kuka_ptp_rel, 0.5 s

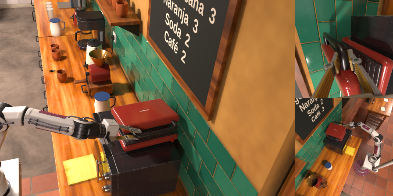R joints 26 19 79 -122 -35 14, 723 -189 410, 90 10 -42, -39 -20 -90, 22. Camera 375 -1159 1395, 30 74 -60, 94 -32 7

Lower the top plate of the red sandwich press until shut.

PTP_REL {A1 0.90, A2 1.69, A3 1.33, A4 2.18, A5 -1.13, A6 2.47}
GRIP(16.0)
